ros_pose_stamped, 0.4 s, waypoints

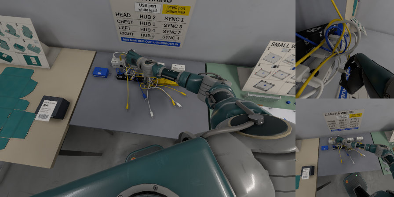R 698 -123 102, 83 -32 -46, 38 93 4, 2, tips 19 34 106, 19 57 108, 6 45 63, -10 43 56, -22 42 51. Base. Head -18 65. Camera 111 -22 741, 39 -13 -91, -31 -95 0
pose: {position: {x: 0.6983, y: -0.1228, z: 0.1019}, orientation: {x: 0.173, y: 0.835, z: -0.085, w: 0.515}}
gripper: {position: 0.0023}
thumb: {thumb_x: 0.0188, thumb_y: 0.0339, thumb_z: 0.1065}
index: {index_x: 0.0192, index_y: 0.0574, index_z: 0.1080}
middle: {middle_x: 0.0064, middle_y: 0.0450, middle_z: 0.0628}
ring: {ring_x: -0.0098, ring_y: 0.0429, ring_z: 0.0555}
little: {little_x: -0.0220, little_y: 0.0419, little_z: 0.0507}
base: {forward: 0.0000, left: 0.0000, turn_left: 0.000}
head: {pan: -0.316, tilt: 1.142}

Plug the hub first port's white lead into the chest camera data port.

pose: {position: {x: 0.6970, y: -0.1227, z: 0.0853}, orientation: {x: 0.172, y: 0.835, z: -0.088, w: 0.515}}
gripper: {position: 0.0000}
thumb: {thumb_x: 0.0195, thumb_y: 0.0419, thumb_z: 0.1032}
index: {index_x: 0.0203, index_y: 0.0496, index_z: 0.1034}
middle: {middle_x: 0.0064, middle_y: 0.0450, middle_z: 0.0629}
ring: {ring_x: -0.0099, ring_y: 0.0431, ring_z: 0.0554}
little: {little_x: -0.0215, little_y: 0.0415, little_z: 0.0510}
base: {forward: 0.0000, left: -0.0001, turn_left: 0.000}
